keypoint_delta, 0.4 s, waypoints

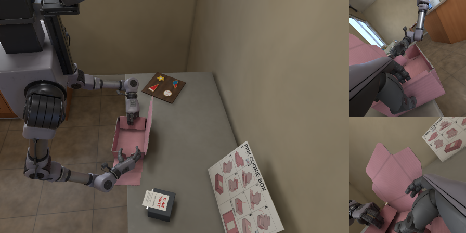R -149 1161 735, -3 14 99, 99 -10 5, 70, tips 15 4 125, 24 89 125, 5 90 125, -11 40 66, -27 38 59. L -170 1200 963, 3 96 -27, -12 27 96, 33, tips 14 -23 123, 23 -71 125, 5 -71 126, -12 -42 57, -28 -39 52. Base. Camera 1252, 6 76 65, 100 -8 0

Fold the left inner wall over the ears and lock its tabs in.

R486505499513500505504501498t500500500i500500500m500500500r500500500l500500500 L500500500501499496500501504t501498500i500500500m500502499r500500500l500501500 B500500500
